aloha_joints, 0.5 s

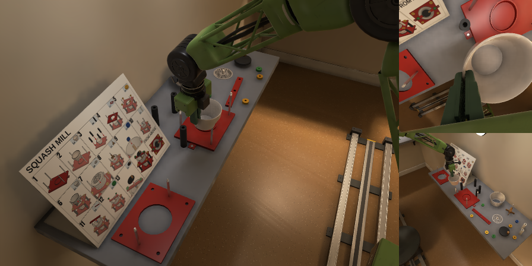R joints 0 26 105 -8 50 6, 783 -23 176, 0 -10 -100, -1 -99 10, 3. Torso joints 549. Base. Camera 372 543 855, 40 -57 -72, -81 -58 1
[-0.001, 0.452, 1.826, -0.131, 0.866, 0.100, 0.03, 0.549, 0.000, 0.000, 0.000]

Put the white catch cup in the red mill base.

[0.110, 0.530, 1.712, -0.143, 0.879, -0.092, 0.00, 0.549, 0.000, 0.000, 0.000]
